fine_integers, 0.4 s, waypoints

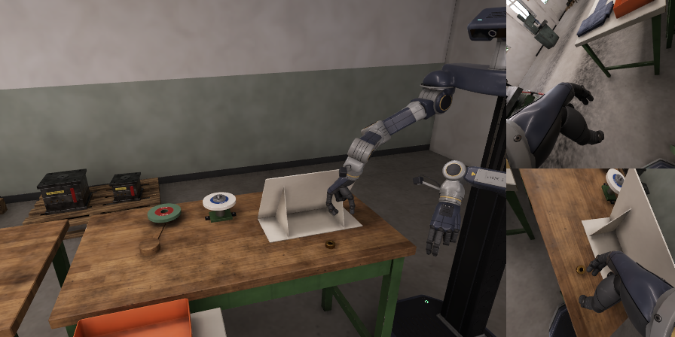R 600 7 185, -20 27 -94, 55 -76 -33, 50, tips 15 14 124, 24 79 125, 7 79 125, -10 40 66, -22 38 59. L 403 232 150, -1 0 -100, -76 -65 1, 66, tips 15 -6 124, 24 -87 125, 6 -87 125, -9 -40 66, -21 -39 59. Base. Camera 1157 928 782, -22 -90 -38, -97 25 -3
60016,734,18516,-26780,-8710,1538,4988,1457,1436,12417,2380,7933,12515,657,7914,12528,-978,4011,6581,-2164,3847,5914,40325,23152,15044,28484,-13167,-100,6561,1464,-649,12445,2358,-8733,12517,619,-8688,12531,-941,-4002,6574,-2118,-3885,5924,0,0,0

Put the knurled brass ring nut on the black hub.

61556,-3960,6595,-27285,-14937,210,5022,1468,1410,12418,2378,7951,12516,654,7920,12524,-982,4002,6582,-2143,3850,5918,40326,23142,15042,28488,-13167,-103,6587,1469,-631,12443,2355,-8753,12517,623,-8708,12533,-944,-4016,6579,-2078,-3892,5865,-2,1,0
